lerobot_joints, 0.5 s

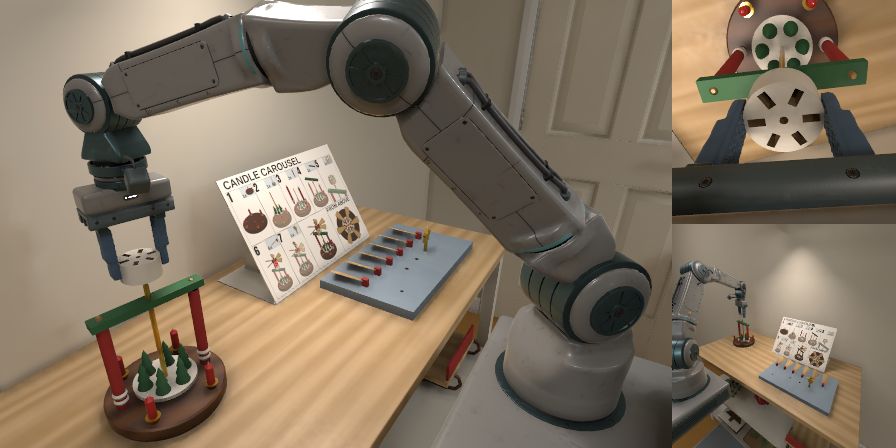R joints -44 39 -30 71 19 75 27, 597 268 253, 1 0 -100, 21 98 1, 57. Torso joints 545. Base. Camera 58 556 544, 51 -76 -40, -83 -56 -1
{"j1.pos": -43.7, "j2.pos": 38.5, "j3.pos": -29.8, "j4.pos": 71.2, "j5.pos": 18.8, "j6.pos": 74.5, "j7.pos": 27.0, "grip.pos": 51, "t1.pos": 545.2, "forward.pos": 0.0, "left.pos": 0.0, "turn_left.pos": 0.0}

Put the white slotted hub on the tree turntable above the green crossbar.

{"j1.pos": -44.0, "j2.pos": 38.9, "j3.pos": -29.7, "j4.pos": 73.0, "j5.pos": 18.6, "j6.pos": 72.6, "j7.pos": 26.8, "grip.pos": 42, "t1.pos": 545.2, "forward.pos": -0.1, "left.pos": 0.0, "turn_left.pos": 0.0}
